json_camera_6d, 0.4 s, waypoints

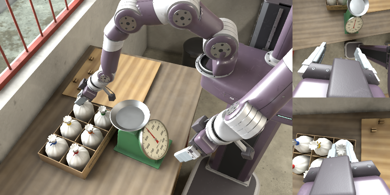R -283 7 1226, -61 46 65, 14 -74 65, 31. L 122 124 776, -35 36 86, 63 -58 51, 94. Base. Camera 1862, -1 -66 -75
{"right": {"position": [-0.283, 0.007, 1.226], "rotation": [-0.783, -0.486, -0.388, 0.137, -0.743, 0.655], "gripper": 0.031}, "left": {"position": [0.122, 0.124, 0.776], "rotation": [-0.688, -0.726, 0.022, 0.634, -0.585, 0.506], "gripper": 0.094}, "base": [0.000, 0.000, 0.000]}

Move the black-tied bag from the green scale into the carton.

{"right": {"position": [-0.281, 0.020, 1.241], "rotation": [-0.783, -0.486, -0.387, 0.137, -0.743, 0.655], "gripper": 0.021}, "left": {"position": [0.123, 0.124, 0.776], "rotation": [-0.687, -0.726, 0.022, 0.634, -0.585, 0.506], "gripper": 0.094}, "base": [0.000, 0.000, 0.000]}
